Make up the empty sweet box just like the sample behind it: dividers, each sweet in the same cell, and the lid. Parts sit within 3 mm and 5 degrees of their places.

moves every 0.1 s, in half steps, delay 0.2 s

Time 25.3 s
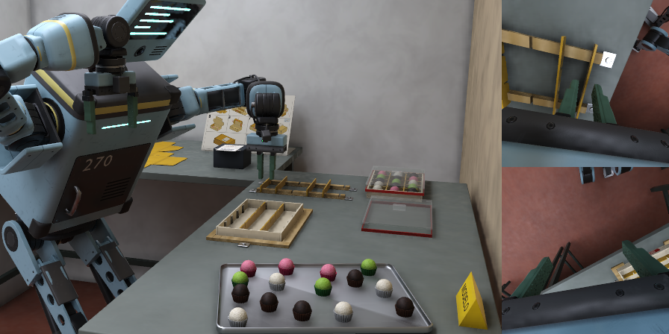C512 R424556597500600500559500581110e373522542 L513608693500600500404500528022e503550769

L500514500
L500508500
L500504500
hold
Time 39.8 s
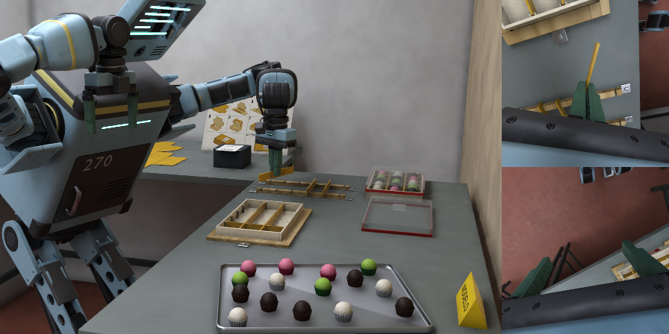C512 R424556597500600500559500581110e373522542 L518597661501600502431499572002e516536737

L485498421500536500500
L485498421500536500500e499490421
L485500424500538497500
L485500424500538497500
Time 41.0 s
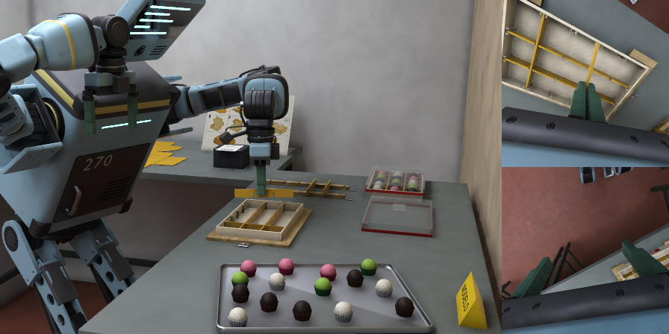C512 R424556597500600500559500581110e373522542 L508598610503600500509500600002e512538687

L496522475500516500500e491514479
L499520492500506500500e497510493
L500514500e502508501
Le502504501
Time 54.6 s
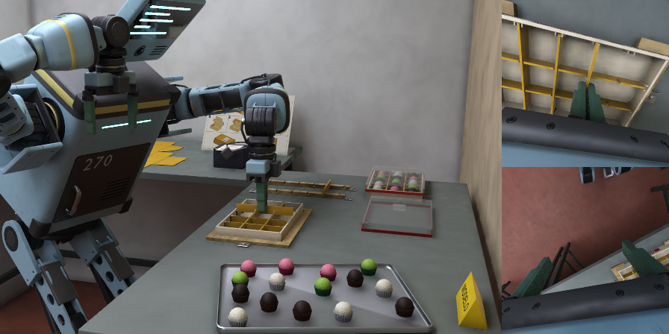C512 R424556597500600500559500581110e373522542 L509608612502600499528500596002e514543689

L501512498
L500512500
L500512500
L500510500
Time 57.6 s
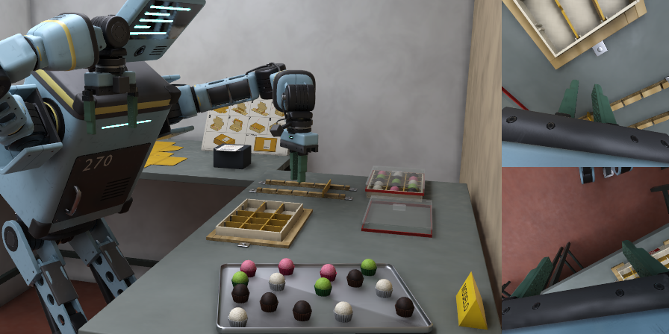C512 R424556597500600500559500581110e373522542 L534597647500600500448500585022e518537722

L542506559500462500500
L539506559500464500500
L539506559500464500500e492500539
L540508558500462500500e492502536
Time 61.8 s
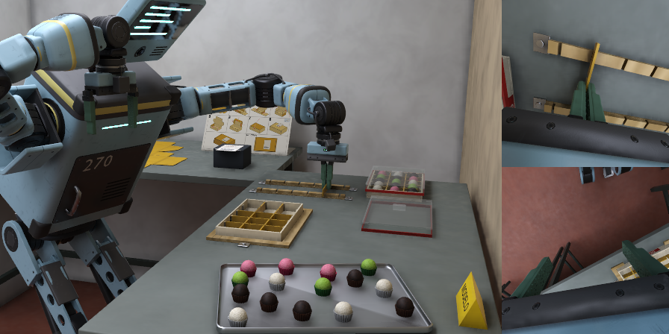C512 R424556597500600500559500581110e373522542 L556610681500600500404500528002e515546746

L482460473501476498500
L473472459503468500500
L468480451502464501500
L467484450500462500500
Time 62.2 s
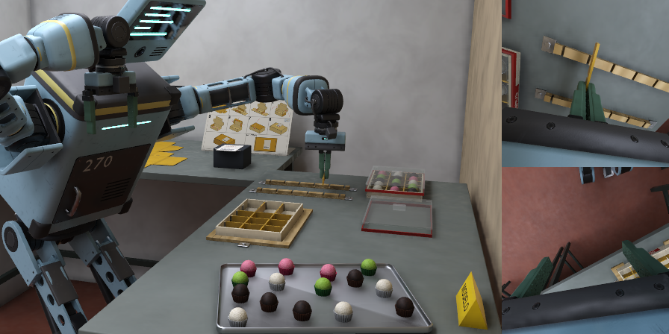C512 R424556597500600500559500581110e373522542 L553602677500600501401500514002e515542745

L464488450500462500500
L464490450500464500500
L465492449500464500500
L465494449502464501500e503482461
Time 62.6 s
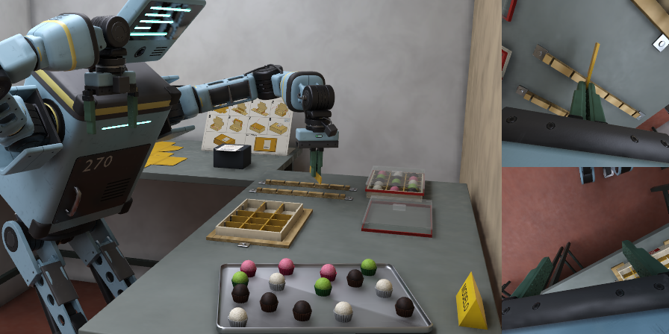C512 R424556597500600500559500581110e373522542 L546599666500600501401500486002e516539738

L465496449502462501500e503482458
L465496449500462500500e502484460
L464498450500462500500
L465498449500462500500
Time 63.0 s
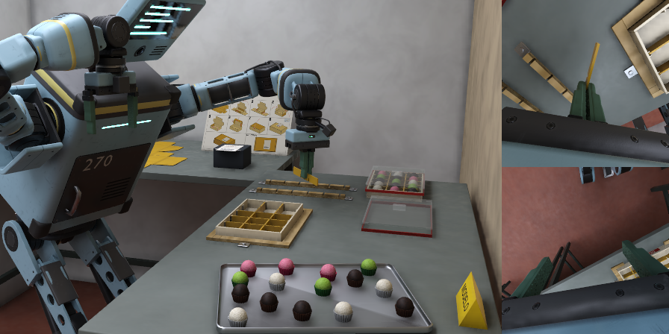C512 R424556597500600500559500581110e373522542 L538597655499600502409500459002e517536729

L464500448499464502500
L465500449500464503500
L465500449502462501500
L465502449500462500500
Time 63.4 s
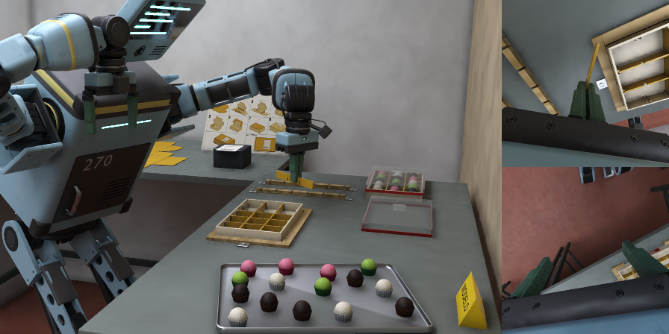C512 R424556597500600500559500581110e373522542 L530597644498600502423500436002e517534720

L465504449500464500500
L464506450500464500500e491490450
L464510450500464500500e490492451
L467512453499464502500e491496454
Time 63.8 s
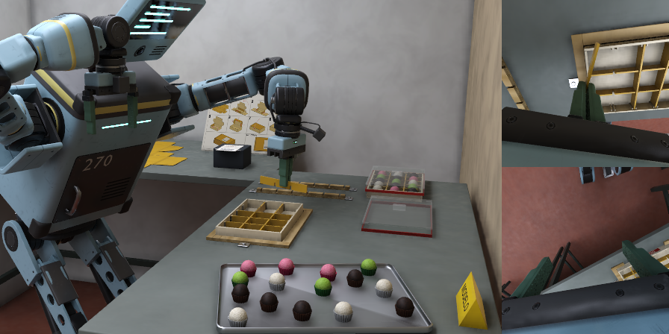C512 R424556597500600500559500581110e373522542 L522598633497600502444500417002e516533710

L474518460499468502500
L481520472500476500500
L489522485500484500500
L496520495
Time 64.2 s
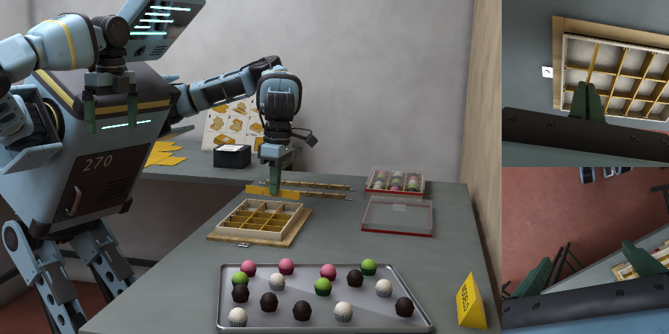C512 R424556597500600500559500581110e373522542 L516601624496600501467500406002e514531700

L500512500500498500500
hold
hold
hold
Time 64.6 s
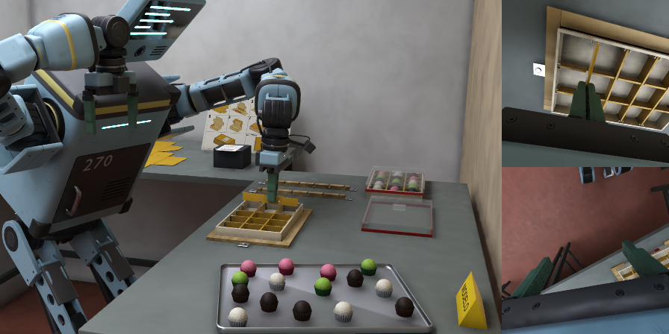C512 R424556597500600500559500581110e373522542 L515604622496600501472500404002e514533697

L500502500
L499506502500498500500
L499508502
L500510500
L500510500
L503506500
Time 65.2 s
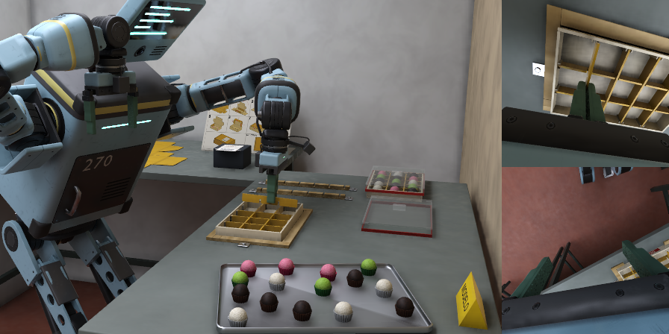C512 R424556597500600500559500581110e373522542 L515605622496600501472500404002e514533698

L503504500
L500506500500500497500
L500510500499500494500
L500510500
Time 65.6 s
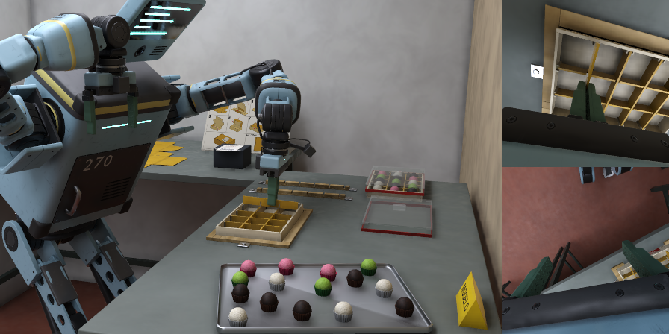C512 R424556597500600500559500581110e373522542 L515607622496600501473500404002e514534697

L497512500500500497500
L497512500
L500512500
L500512500
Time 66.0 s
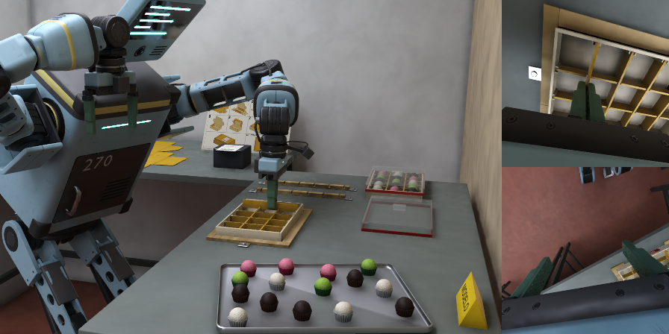C512 R424556597500600500559500581110e373522542 L515609622499600500473500404002e514534697

L500510500
L500508500
L500506500
hold
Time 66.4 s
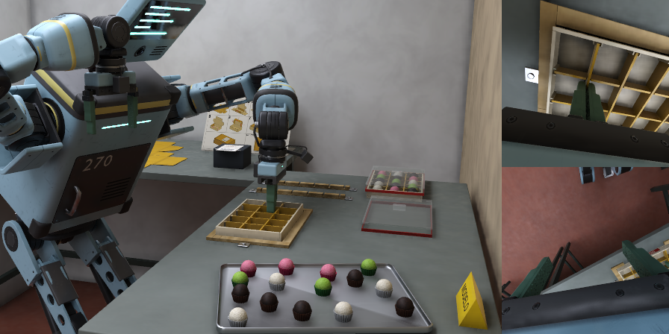C512 R424556597500600500559500581110e373522542 L515612622499600500473500404002e515536697

hold
L500502500500500500512
hold
hold
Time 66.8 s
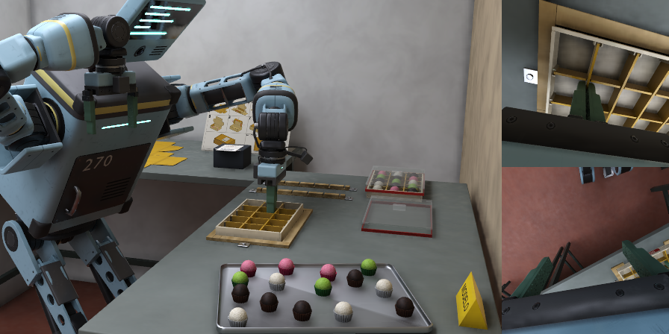C512 R424556597500600500559500581110e373522542 L515612622499600500473500404002e515536697

hold
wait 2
L500488500
L500476500
L503458502
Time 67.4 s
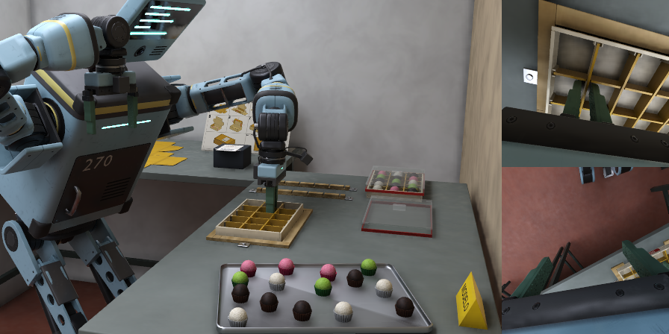C512 R424556597500600500559500581110e373522542 L515612622499600500473500404014e515536697

L509442509500500500511
L526432523
L544430538
L556436552e499472550
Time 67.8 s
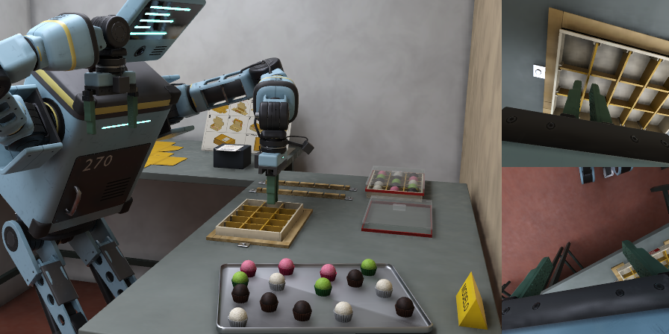C512 R424556597500600500559500581110e373522542 L516604623500600500473500404020e514532699

L562442558
L563446559
L565450558
L565454558
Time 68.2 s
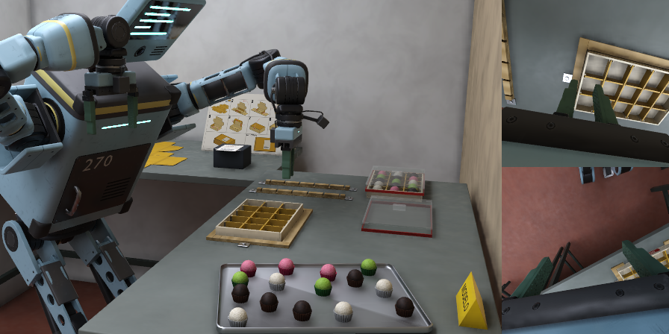C512 R424556597500600500559500581110e373522542 L527590633500600500473500404025e514527709

L563458556
L553466550
L543474540
L530482526
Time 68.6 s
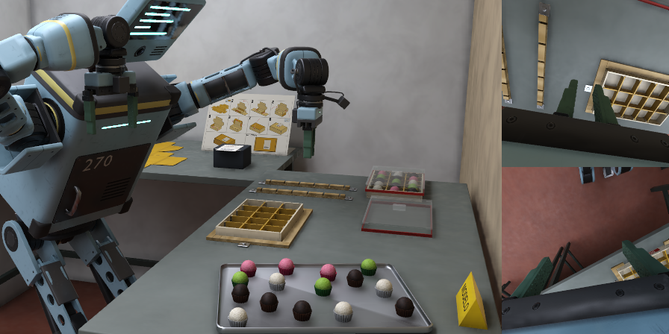C512 R424556597500600500559500581110e373522542 L541579646500600500473500404025e514526718

L520490517
L509496509
hold
hold
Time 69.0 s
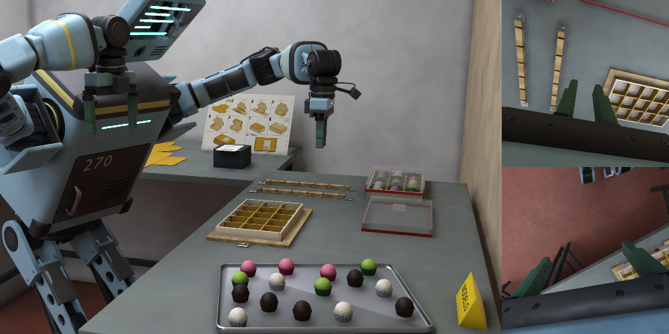C512 R424556597500600500559500581110e373522542 L548575652500600500473500404025e514526722

hold
B500499501
B502496505
B503493511
B505489516
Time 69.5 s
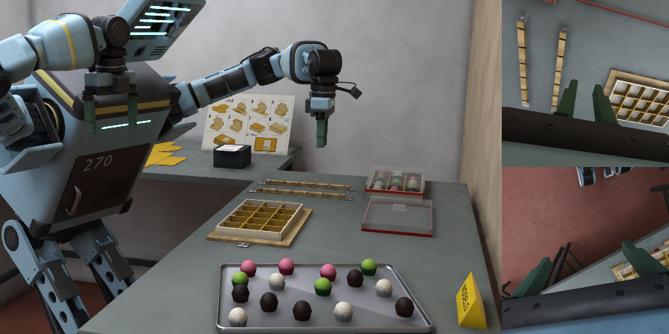C512 R424556597500600500558500581110e373522542 L549575653500600500473500404025e514526722

B507485521
B509481527
B510477532
B511474536
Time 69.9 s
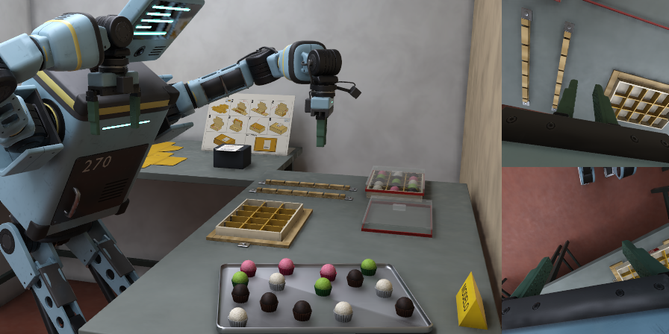C512 R426556594500600500555500584110e378522536 L549575656500600500477500403025e511526723

B513472539
B514470543
B515467546
B516466548
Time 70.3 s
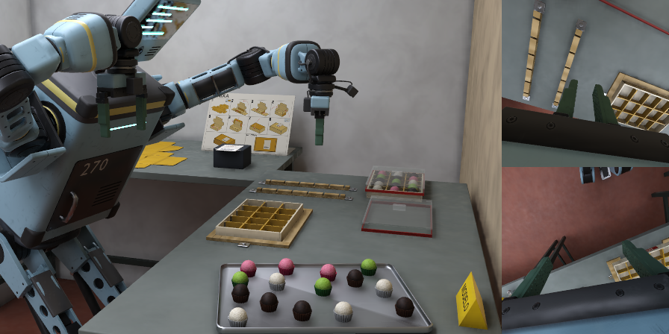C512 R433556587500600500545500589110e391522525 L548575661500600500488500401025e503526724

B517465551
B518463553
B518463553
L501500498 B518463553
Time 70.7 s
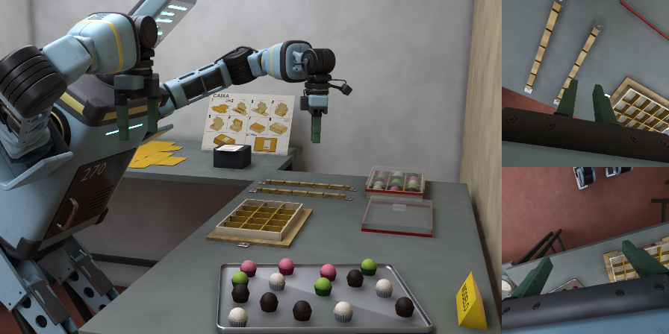C512 R443556579500600500532500595110e411522511 L546575669500600500502500400025e493526725

B517463552
B517463552
B517465551
B516466549
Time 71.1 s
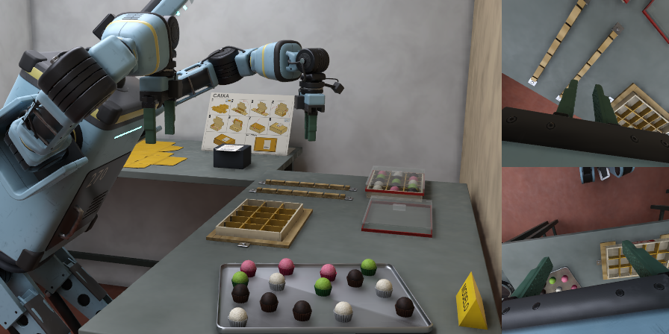C512 R456556571500600500516500599110e435522500 L543575677500600500518500402025e481526724

B515468546
B514470542
B513473539
B511475535
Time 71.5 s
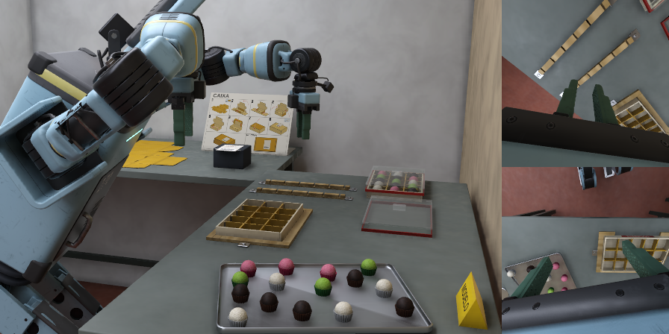C512 R469556567500600500501500600110e459522493 L539575685500600500533500406025e471526721

B509478530
B508482526
B507485521
B505489516
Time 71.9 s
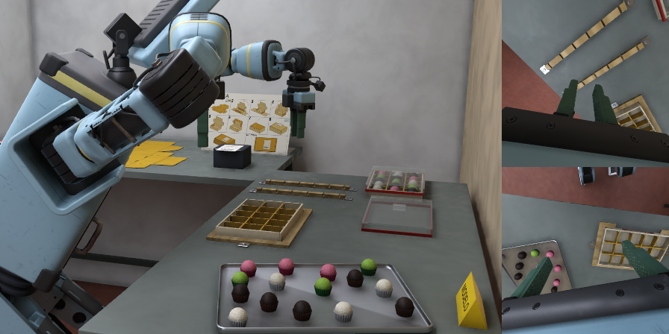C512 R478556564500600500490500600110e476522490 L535575689500600500543500410025e463526718

B503493510
B501497504
hold
hold
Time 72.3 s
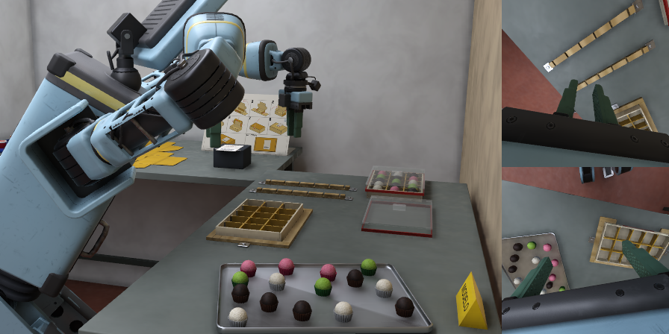C512 R483556564500600500485500599110e484522489 L533575691500600500547500412025e460526717

hold
hold
R507504493500502500460
R516508487500502500460
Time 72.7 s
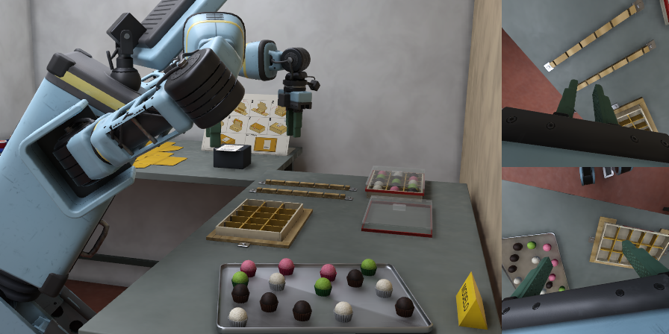C512 R483556564500600500485500599110e484522489 L533575691500600500547500412025e460526717

R533514477500504500460
R547518467500508500460
R562526458500510500460
R570530449500512500474
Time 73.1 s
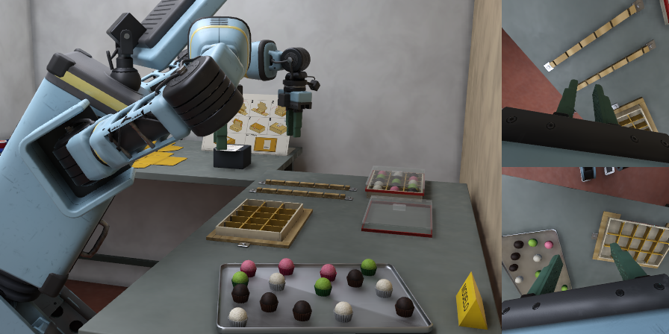C512 R488559560500600500488500599069e484525487 L533575691500600500547500412025e460526717

R575534445500512500500e482536463
R577534446500512500500e485532470
R578536445498514499500e487528476
R578536445498514499500
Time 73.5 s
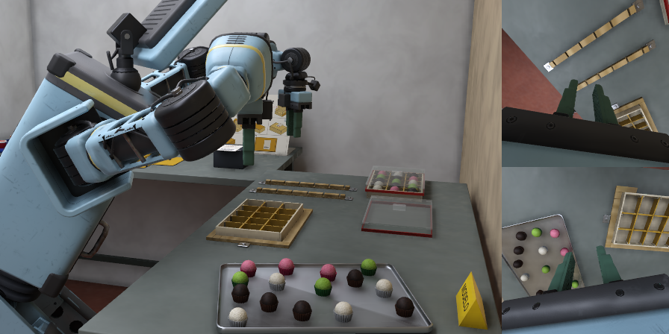C512 R503565549500600501497499600035e482533480 L533575691500600500547500412025e460526717

R577536446501512498500
R577538446501512498500
R577540446500514497500
R576540448498514499500
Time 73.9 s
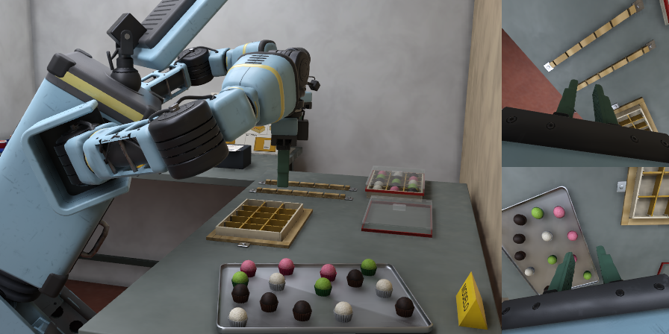C512 R520573537500600501507499600035e480539475 L533575691500600500547500412025e460526717

R576542448500512500500
R574544450501512498500
R572546450500512497500e511510508
R565548456498512499500
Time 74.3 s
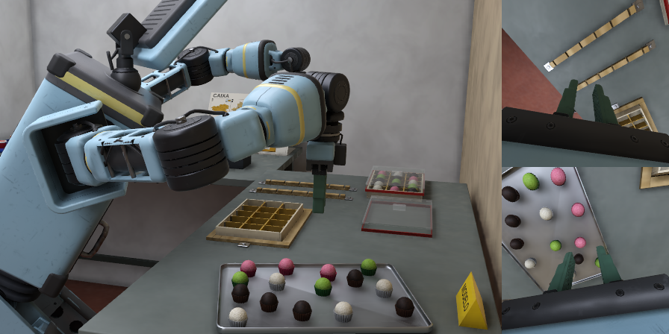C512 R537582526499600501516499599035e480544475 L533575691500600500548500412025e460526717

R553544466500510497500
R539542476501508498500
R524532487
R511522495498502499500
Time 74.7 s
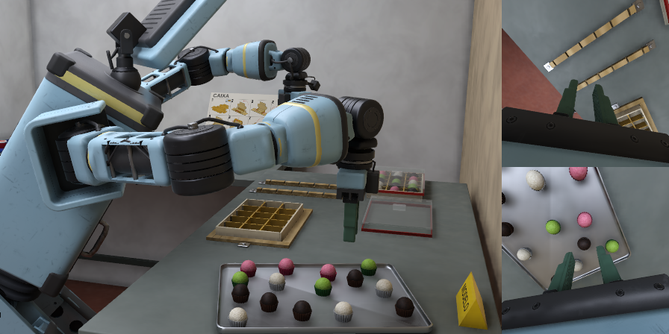C512 R549592517500600501525499597035e483547477 L533575691500600500547500412025e460526717

R503512500498502499500
hold
hold
hold
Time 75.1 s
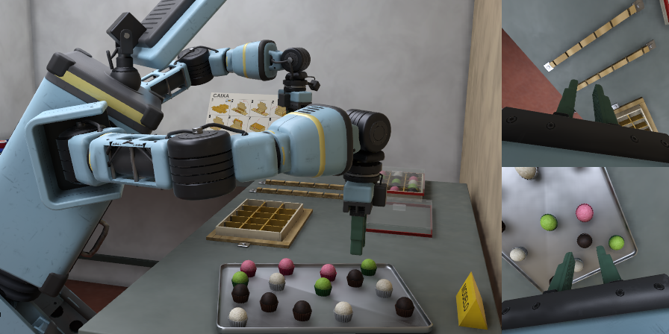C512 R551597515500600500526500596035e484549477 L533575691500600500547500412025e460526717

R500504500
R500512500
R500526500
R498534499
R498538499
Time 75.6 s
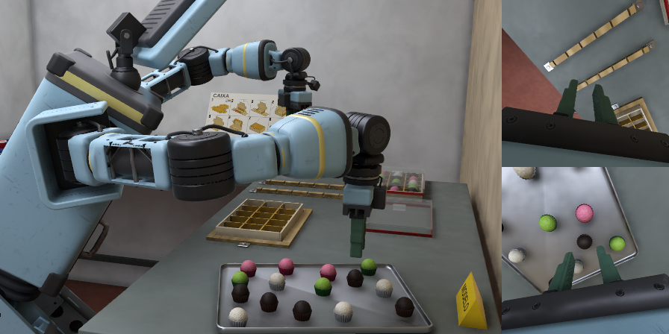C512 R551599515500600500527500596035e484550477 L533575691500600500547500412025e460526717

R498534499
R500528500
R500522500
R500516500
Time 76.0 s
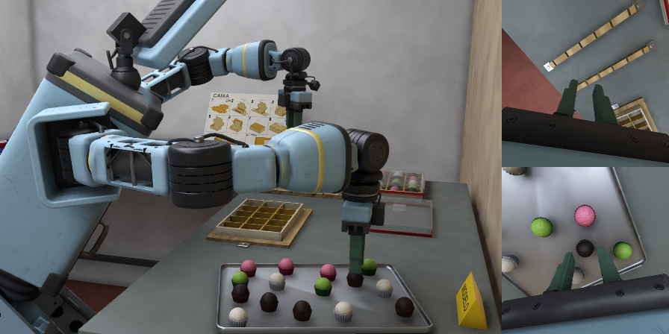C512 R551606515500600500526500596035e484553477 L533575691500600500547500412025e460526717

R500510500
R500504500
hold
R500500500500500500497
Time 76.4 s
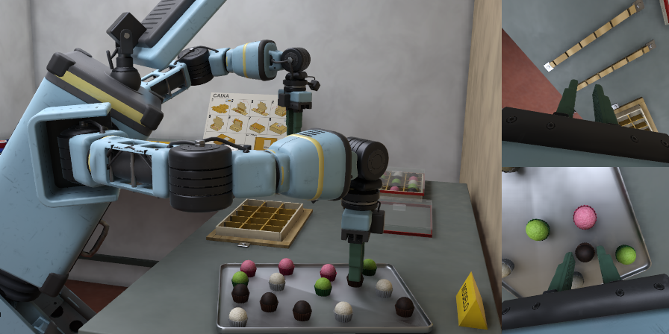C512 R551609515500600500527500596035e484554477 L533575691500600500547500412025e460526717

R500500500500500500496
hold
R500500500500500500497
hold
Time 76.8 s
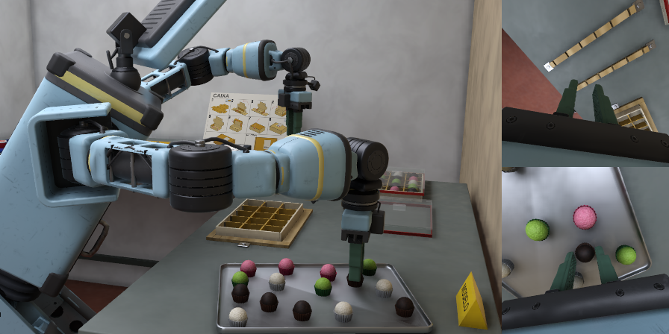C512 R551609515500600500527500596031e484554476 L533575691500600500547500412025e460526717

R500500500500500500497
hold
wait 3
R500488500
R499474502
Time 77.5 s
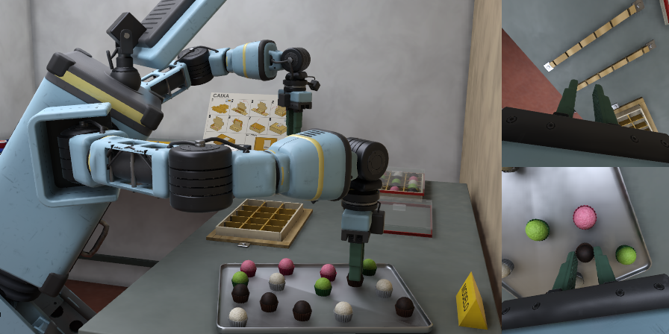C512 R551609515500600500527500596027e484554476 L533575691500600500547500412025e460526717

R498458513
R494448530e507474507
R487452560
R482462585
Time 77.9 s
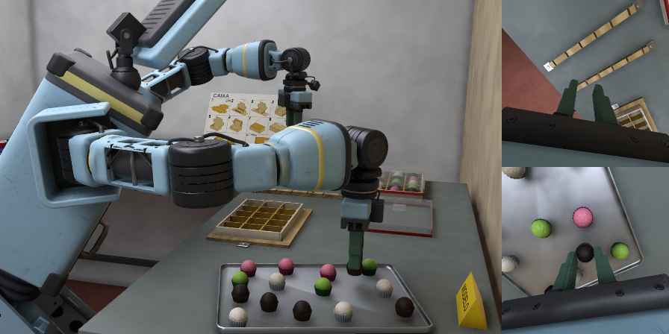C512 R551603517500600500526499596027e484553477 L533575691500600500547500412025e460526717

R479472600
R479480603
R479484603
R478486604e532484549
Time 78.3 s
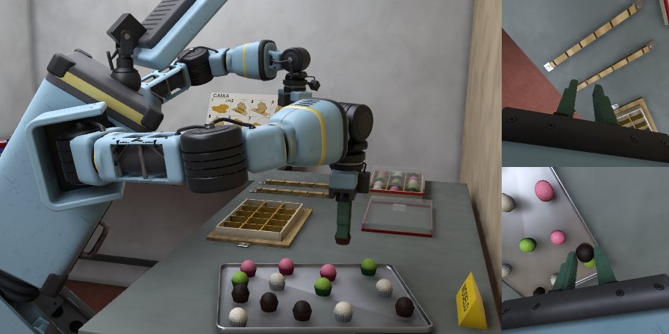C512 R547595536500600500526500596027e489548482 L533575691500600500547500412025e460526717

R477488606e533478557
R478488604
R479492603
R478494604
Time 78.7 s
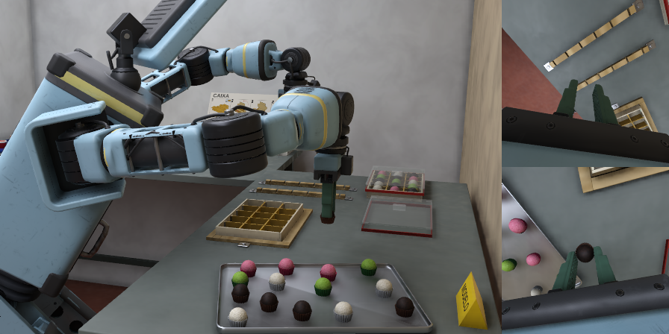C512 R542592558500600500527500596027e496545494 L533575691500600500547500412025e460526717

R478494604
R478494604
R477498606e520490583
R478500604e515488584
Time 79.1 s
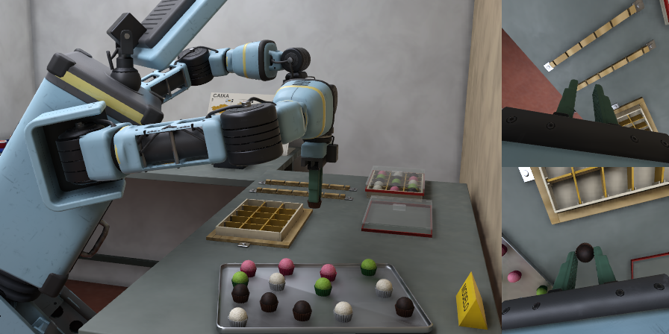C512 R537591581500600500527500596027e503543509 L533575691500600500547500412025e460526717

R479500603
R478504604
R479510603
R480514598
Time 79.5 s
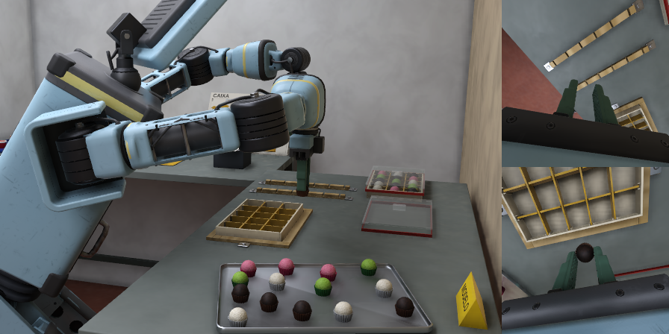C512 R532591604500600500527500596027e507541528 L533575691500600500547500412025e460526717

R482518581
R487524564
R493526534
R499524512
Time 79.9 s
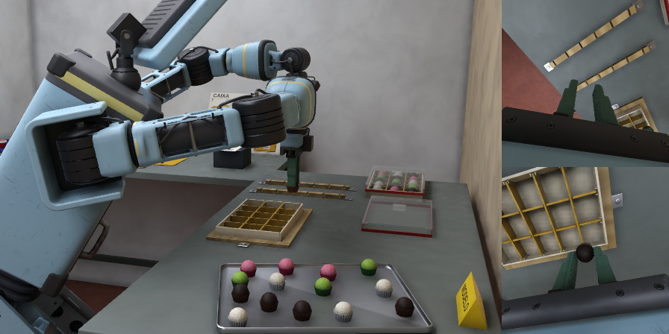C512 R528594623500600500527500596027e506543547 L533575691500600500547500412025e460526717

R502514501
hold
hold
hold
